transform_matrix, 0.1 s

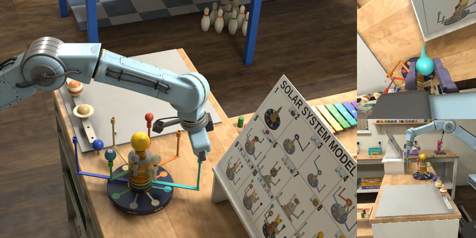R 716 -228 189, 22 2 -98, -16 -99 -5, 32. Base. Camera 239 -1226 1236, 29 70 -66, 94 -35 4
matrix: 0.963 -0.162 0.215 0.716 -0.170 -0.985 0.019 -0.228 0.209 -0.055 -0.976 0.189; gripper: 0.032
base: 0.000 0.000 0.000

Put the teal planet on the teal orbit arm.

matrix: 0.963 -0.162 0.215 0.716 -0.170 -0.985 0.019 -0.227 0.209 -0.055 -0.976 0.189; gripper: 0.042
